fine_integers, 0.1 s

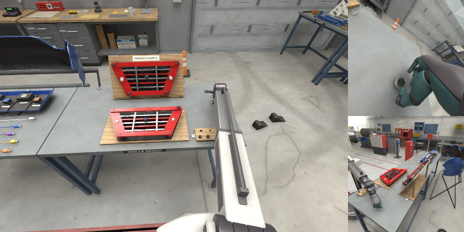R 931 -196 4, 1 -1 -100, 94 -33 1, 23, tips 17 19 106, 17 77 105, 7 36 87, -9 31 79, -18 32 70. Base. Head -3 47. Camera 34 166 803, 68 -4 -73, -5 -100 0
93093,-19574,450,25493,18115,-49,2294,1655,1875,10623,1687,7741,10516,665,3596,8702,-898,3126,7868,-1820,3171,7039,0,0,0,-528,8183

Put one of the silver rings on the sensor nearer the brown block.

92689,-19070,-361,25670,18073,-72,2306,1651,1914,10600,1699,7715,10518,663,3600,8714,-884,3083,7802,-1784,3198,7105,13,2,-2,-534,8181
